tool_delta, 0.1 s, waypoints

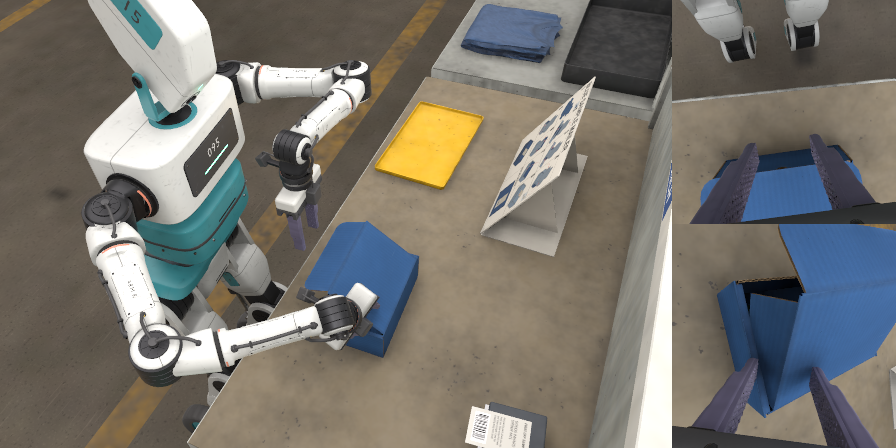R -14 1078 726, 20 82 53, 62 -52 58, 61. L -138 999 908, 0 100 1, 40 -1 92, 60. Base. Camera 1187, -5 73 68, 100 7 0

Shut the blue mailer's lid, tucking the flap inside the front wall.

R501499502501501501499 L503486504502500500500 B500500500
